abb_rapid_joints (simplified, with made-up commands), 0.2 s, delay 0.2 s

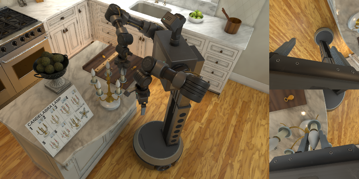R joints 118 11 -103 127 -68 18 157, 386 -75 302, 0 -1 -100, -75 66 -1, 30. L joints 159 50 -131 131 -78 41 159, 361 361 441, 0 0 -100, 0 -100 0, 110. Torso joints 918. Base. Camera 582 1066 1341, -17 -67 -73, -98 21 4
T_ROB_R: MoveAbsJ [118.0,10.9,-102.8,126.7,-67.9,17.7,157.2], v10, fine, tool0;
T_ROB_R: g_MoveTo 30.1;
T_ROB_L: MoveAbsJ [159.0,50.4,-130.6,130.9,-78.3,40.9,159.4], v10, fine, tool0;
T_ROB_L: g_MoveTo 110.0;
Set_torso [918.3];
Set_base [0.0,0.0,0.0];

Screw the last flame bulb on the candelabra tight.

T_ROB_R: MoveAbsJ [118.0,11.1,-102.8,127.1,-67.9,17.6,158.1], v10, fine, tool0;
T_ROB_R: g_MoveTo 45.7;
T_ROB_L: MoveAbsJ [159.1,50.4,-130.5,131.1,-78.3,41.0,159.6], v10, fine, tool0;
